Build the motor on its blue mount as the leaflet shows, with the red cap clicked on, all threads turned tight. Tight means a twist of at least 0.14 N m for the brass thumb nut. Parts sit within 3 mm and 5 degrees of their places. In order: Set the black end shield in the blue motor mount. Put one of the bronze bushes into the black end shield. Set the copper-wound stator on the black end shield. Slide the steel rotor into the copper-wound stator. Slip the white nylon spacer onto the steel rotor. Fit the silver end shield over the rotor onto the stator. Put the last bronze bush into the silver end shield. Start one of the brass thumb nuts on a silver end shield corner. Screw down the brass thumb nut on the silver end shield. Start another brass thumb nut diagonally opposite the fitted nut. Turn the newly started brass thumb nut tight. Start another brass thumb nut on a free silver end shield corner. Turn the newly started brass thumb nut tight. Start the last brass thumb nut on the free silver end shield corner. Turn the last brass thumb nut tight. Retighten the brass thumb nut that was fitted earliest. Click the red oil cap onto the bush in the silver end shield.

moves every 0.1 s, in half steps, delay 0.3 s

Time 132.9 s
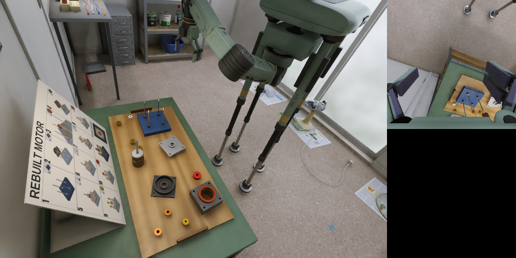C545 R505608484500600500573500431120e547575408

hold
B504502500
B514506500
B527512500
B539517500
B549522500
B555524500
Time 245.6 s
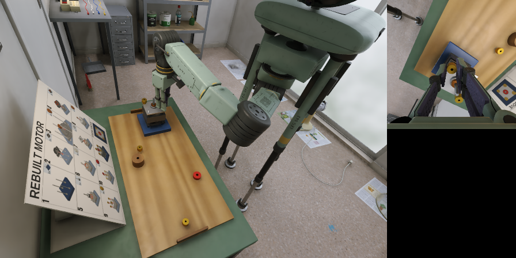C545 R487628410500600500447500415019e547586345

R500498500500390500500
R499498498500380500500e517450508
R497500499500376500500
R499500498500376500500e509478503
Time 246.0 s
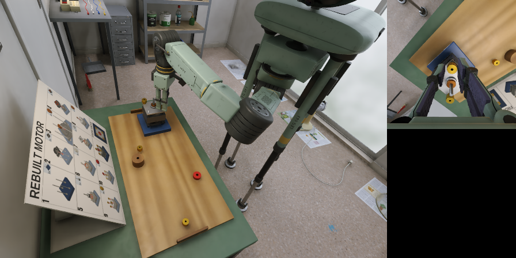C545 R487628410500600500480500402026e548582345

R500500500501376502500e506492501
R500500500501376502500e502502499
R500500500500376500500e502498499
R500500500502380499500e499508496
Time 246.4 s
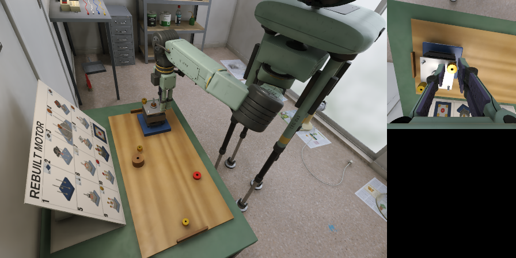C545 R487628410500600499563499423026e551574347

R500500500500376500500e501494502
R500500500500378500500e500502500
R500500500500378500500e500502500
R499500498500376500500e499506498
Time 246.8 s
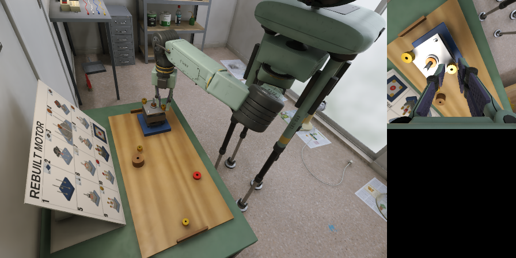C545 R487628410500600500600500502026e551574347

R499500498500376500500e502498499
R500500500500378500500e502502496
R503500501500378500500e503496501
R501500502500378500500e500500500
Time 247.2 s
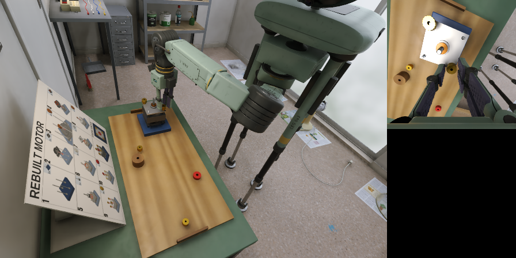C545 R487628410500600500561500579026e551574347

R500500500500378500500e497506499
R500500500500374500500e500500500
R500500500500376500500e500500500
R500500500500378500500e501496502
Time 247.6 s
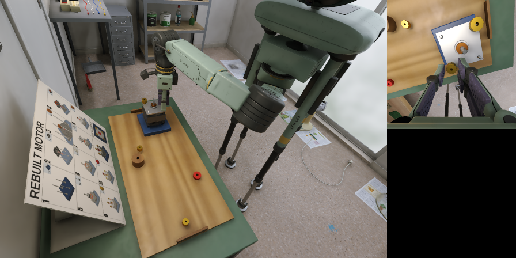C545 R487628410500600500477500597026e551574347

R500500500500380500500e500500500
R500500500500376500500e501496502
R501500502500384500500
R500500500500426500500
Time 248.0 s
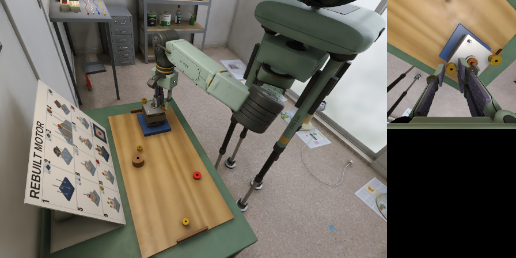C545 R487628410500600500409500542026e551574347

R500498500500474500500
R500500500
hold
R500500500500504500486
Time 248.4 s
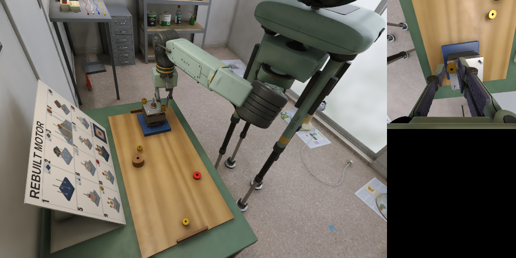C545 R487628410500600500404500470026e552571348

R500500500500524500500
R500500500500550500500e490526492
R499500498500584500500
R499500498500608500500
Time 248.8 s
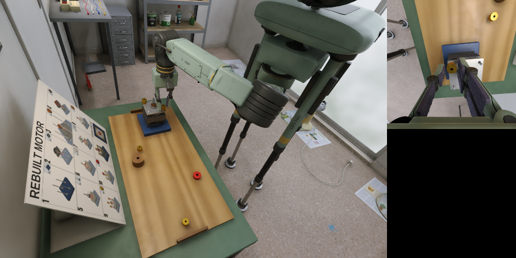C545 R487628410500600500406500467024e552570348

R500500500500620500500
R500500500500622500504e482546495
R498500501500624500500e488532496
R498500501500624500500e496512498
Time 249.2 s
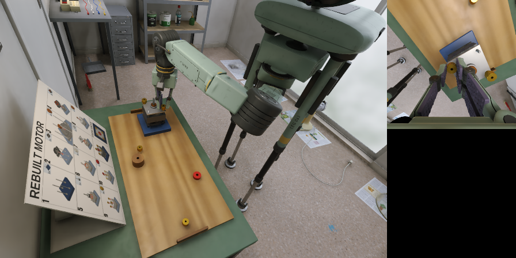C545 R487628410500600500402500522019e550577346

R498500501500622500500e502498499
R498500501500624500500e501494502
R498500501500624500500
R498500501500624500500e500498500
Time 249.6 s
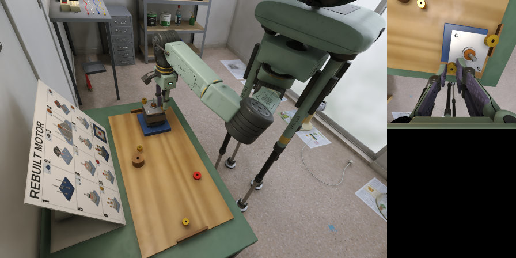C545 R487628410500600500446500584019e548583345

R498500501500624500500
R498500501500622500500e503494501
R500500500500624500500e500502500
R501500502500624500500e504492499
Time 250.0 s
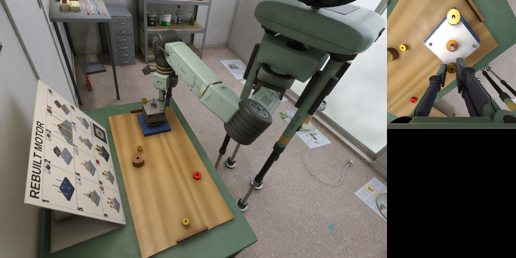C545 R487628410500600500532500595019e548583345

R501500502500620500500e500498500
R501500502500624500500e501494502
R500500500500624500500e500502500
R500500500500626500500e498504501
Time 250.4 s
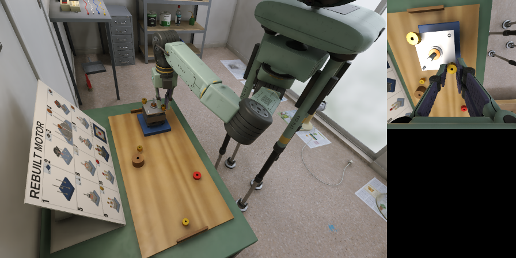C545 R487628410500600500597500524019e548583345

R500500500500622500500e500500500
R500500500500620500500e499494503
R500498500500622500500e501492502
R500498500500624500500
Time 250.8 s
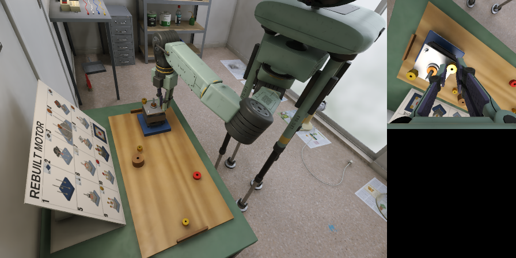C545 R487628410500600500578500438019e548584345

R500498500498624501500
R500498500498614501500
R500498500500572500500
hold
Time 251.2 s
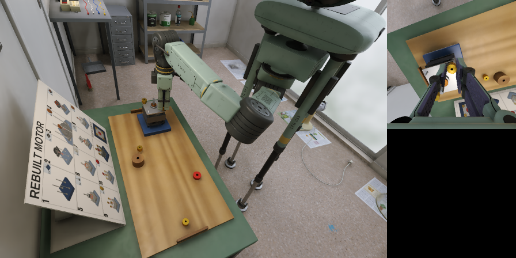C545 R487628410500600501501501400019e547584345

hold
hold
R500498500500476500510e517452503
R500498500500448500507
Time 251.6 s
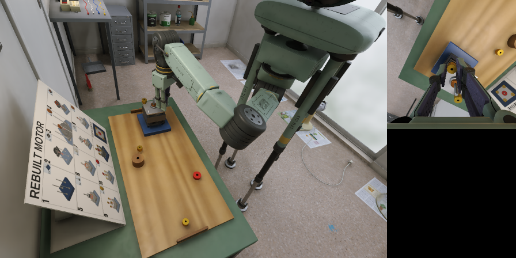C545 R487628410500600500449500414019e545589345

R500500500500414500500
R500502500500392500500
R499500498500380500500e512468504
R500498500500376500500
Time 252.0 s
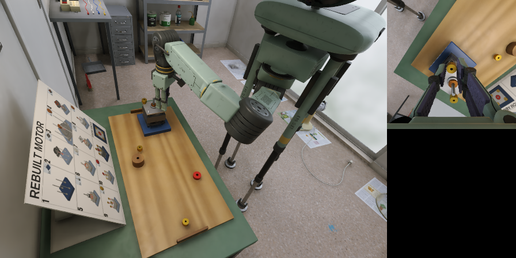C545 R487627410500600500465500406025e548582345

R500500500500374500500e513468506
R500500500500376500500e506492501
R500500500500378500500e502502499
R497500499501378502500e499504498
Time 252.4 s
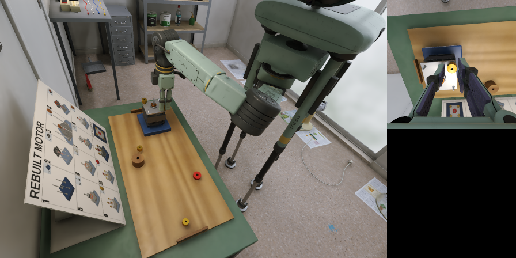C545 R487627410500600500546500411026e550575346

R499500498500378500500e502498499
R500500500500376500500e498510497
R500500500500378500500
R500500500500378500500e500500500
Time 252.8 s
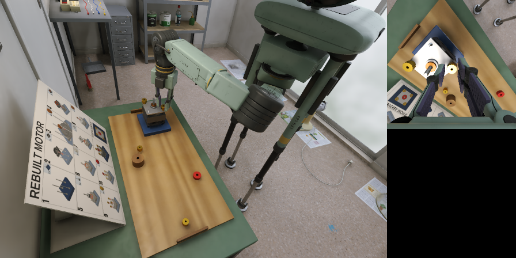C545 R487628410500600500598500480026e551574347

R502498499500376500500e503496501
R500502500500376500500e499506498
R500500500500378500500e500498500
R500500500500378500500e499504498
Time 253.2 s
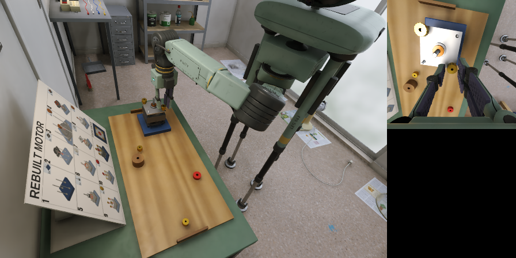C545 R487628410500600500583500556026e551573347

R502500499500378500500e503496501
R500500500500378500500e499506498
R500500500500378500500e497504499
R501500502500378500500e498500501
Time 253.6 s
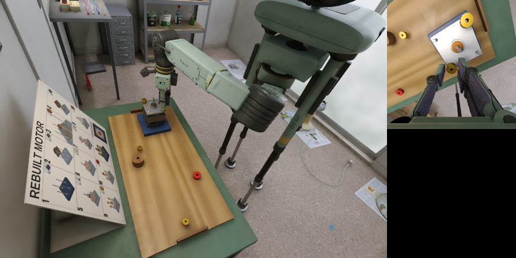C545 R487627410500600500507500600026e551574347

R501500502500378500500e500500500
R500500500500376500500e500500500
R500500500500378500500
R500500500500386500500
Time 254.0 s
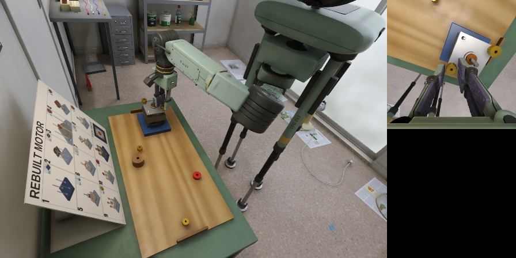C545 R487628410500600500420500560026e551574347

R500500500500426500500e510474508
R500500500500472500500
hold
hold
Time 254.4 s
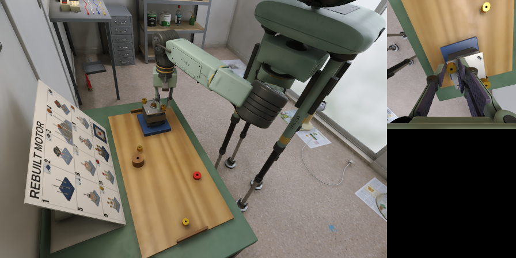C545 R487628410500600500403500476026e553569348

R500498500500526500486
R500500500500554500500
R500500500500586500500
R500500500500608500500e483544489
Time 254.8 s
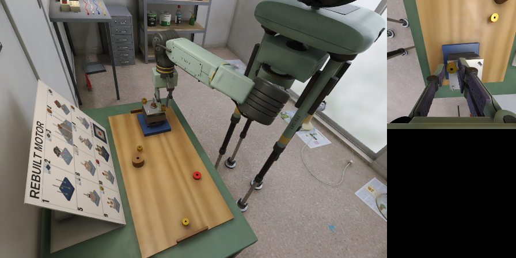C545 R487628410500600500407500464026e553569348

R499500498500620500500
R499500498500624500500
R500500500500624500500
R500500500500624500504e493520497
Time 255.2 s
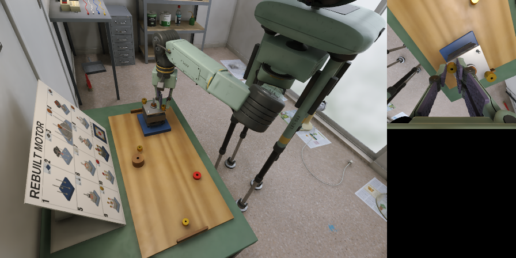C545 R487628410500600500402500520019e551575346

R498500501500624500500
R498500501500622500500e498500501
R498500501500624500500e500498500
R500500500500624500500e498502501
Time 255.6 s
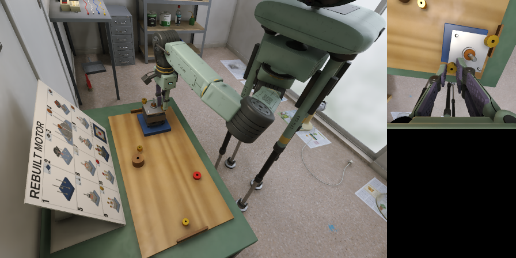C545 R487628410500600500455500589019e548582345

R500500500500624500500e500500500
R500500500500622500500e502500499
R498500501500624500500e503494501
R498500501500622500500
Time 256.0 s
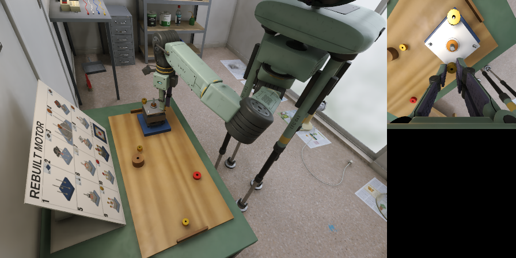C545 R487628410500600500542500591019e548583345

R500500500500624500500e501494502
R500500500500624500500
R500500500500622500500e502498499
R500498500500622500500e498500501
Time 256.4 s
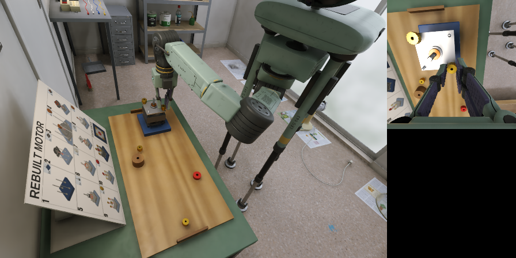C545 R487628410500600500597500524019e548584345

R500498500500624500500e502488503
R500498500500622500500e499494503
R500498500498624501500e498498501
R500498500498622501500e498500501
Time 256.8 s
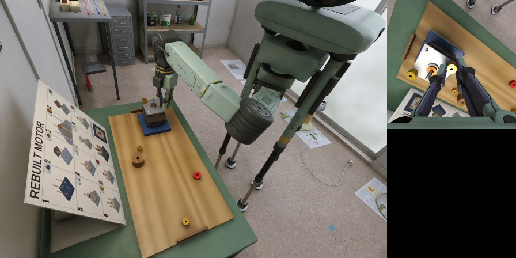C545 R487628410500600500579500439019e548583345

R500498500500622500500
R500498500500614500500
R500498500500572500500
hold
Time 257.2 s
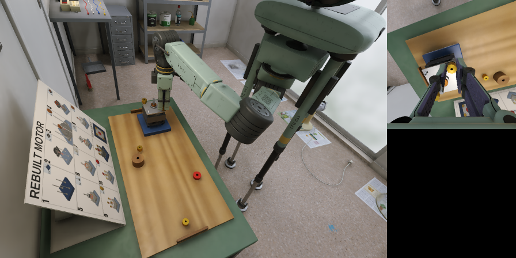C545 R487628410500600500502500400019e548583345

hold
hold
hold
R500498500500476500510
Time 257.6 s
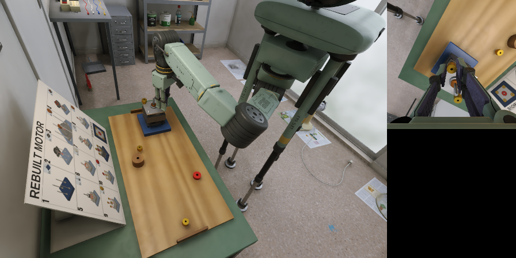C545 R487628410500600500450500414019e546588345

R500498500500448500507
R500500500500416500500
R500502500500392500500e517458503
R500500500500378500500
R500498500500378500500
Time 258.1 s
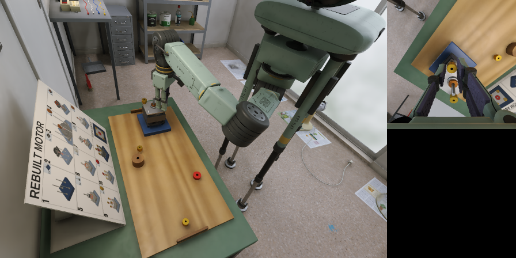C545 R487627410500600500466500406025e546586345

R500500500500378500500
R499500498500378500500e508482502
R499500498501376502500e504494499
R500500500501376502500e499506498
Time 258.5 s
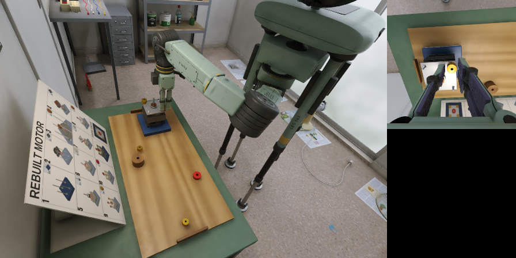C545 R487627410500600500547500412026e550577346

R500500500500378500500e501496502
R498500501500378500500e499504498
R500500500500376500500e501496502
R500500500500378500500e498500501
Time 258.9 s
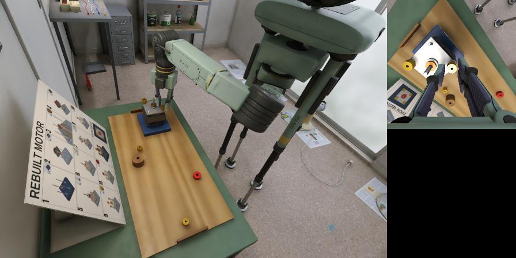C545 R487628410500600500598500482026e551574347

R502500499500378500500e499504498
R500500500500376500500e499504498
R500500500500380500500e502500499
R500500500500376500500e502500499
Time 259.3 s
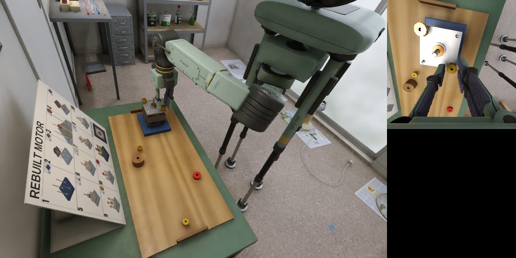C545 R487628410500600500576500565026e551574347

R500500500500378500500e503498498
R500500500500376500500e503496501
R500500500500378500500e499506498
R500500500500378500500e502500499
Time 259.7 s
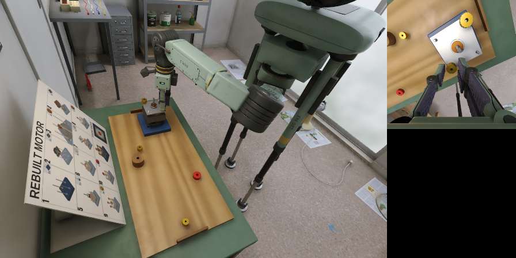C545 R487628410500600500497500600026e551574347

R500500500500376500500e499502498
R501500502500376500500e503492501
R501500502500376500500
R500500500500386500500e505488504
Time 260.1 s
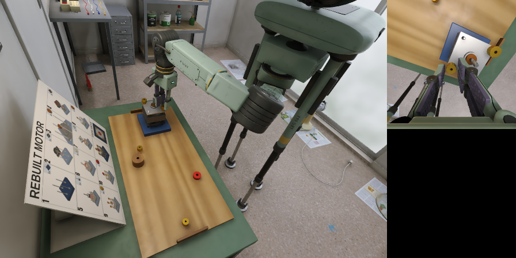C545 R487628410500600500420500560026e551574347

R500498500500426500500e498510497
hold
R500500500500496500500
hold
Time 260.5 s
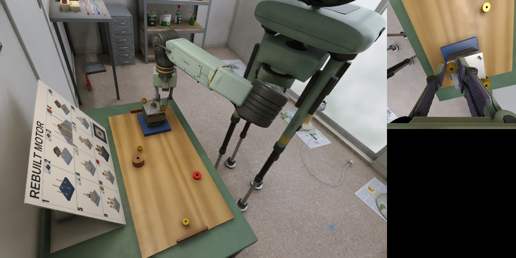C545 R487627410500600500403500477026e552571347

R500500500500504500486
R499500498500524500500
R500500500500550500500
R499500498500580500500
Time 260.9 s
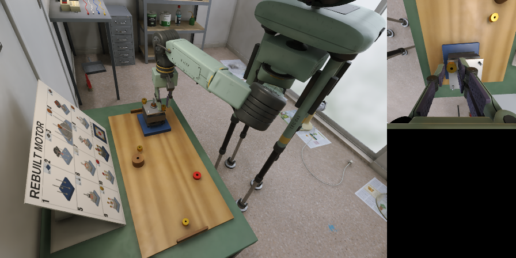C545 R487627410500600500407500464026e552572347

R499500498500602500500e486540493
R499500498500612500500
R499500498500612500504
R499500498500612500500e496514498
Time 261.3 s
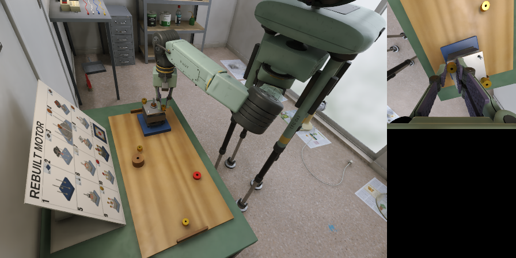C545 R487627410500600500400500498019e550576346

R500500500500614500500
R500500500501616502500e502500499
R500500500501614502500e503494501
R500500500500616500500e500500500
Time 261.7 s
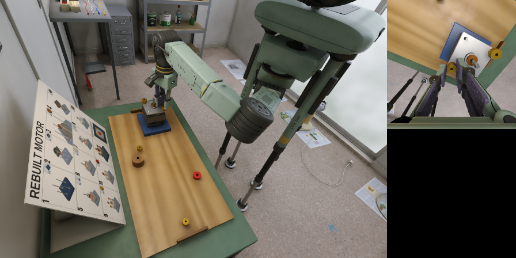C545 R487627410500600500430500571019e548583345

R498500501500614500500e500498500
R498500501500614500500
R500500500500614500500e503494501
R500500500500614500500
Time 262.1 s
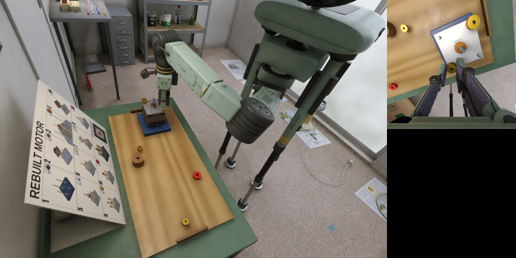C545 R487628410500600500506500600019e548583345

R500500500500612500500e501494502
R498500501500616500500e500496500
R498500501500616500500
R500500500500616500500e500502500
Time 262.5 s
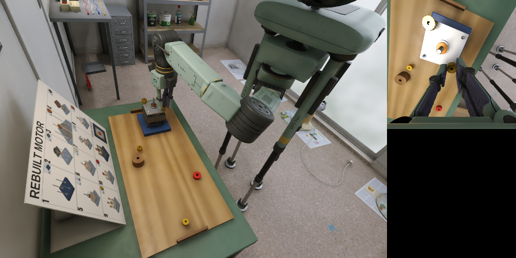C545 R487628410500600500577500564019e548583345

R500500500500614500500e502500499
R500500500500614500500e501494502
R500500500500612500500e500498500
R500500500500614500500e497502502
